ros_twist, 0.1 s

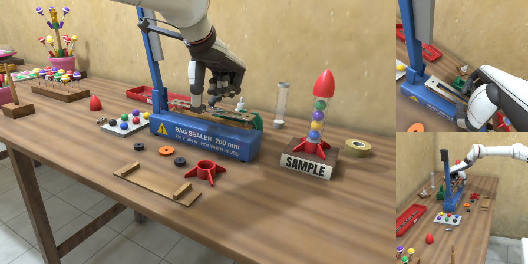R 647 -298 98, 2 3 -100, 100 -7 2, 16, tips 24 39 155, 26 89 157, 9 63 92, -14 60 82, -29 54 77. Base. Camera 59 -600 344, 79 45 -42, 49 -87 0

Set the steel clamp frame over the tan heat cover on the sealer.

twist: {linear: {x: 0.000, y: 0.000, z: -0.024}, angular: {x: 0.00, y: 0.00, z: 0.00}}
gripper: {position: 0.001}
thumb: {thumb_x: 0.000, thumb_y: 0.000, thumb_z: 0.000}
index: {index_x: 0.000, index_y: 0.000, index_z: 0.000}
middle: {middle_x: 0.000, middle_y: 0.000, middle_z: 0.000}
ring: {ring_x: 0.000, ring_y: 0.000, ring_z: 0.000}
little: {little_x: 0.000, little_y: 0.000, little_z: 0.000}
cmd_vel: {linear: {x: 0.000, y: 0.000}, angular: {z: 0.00}}
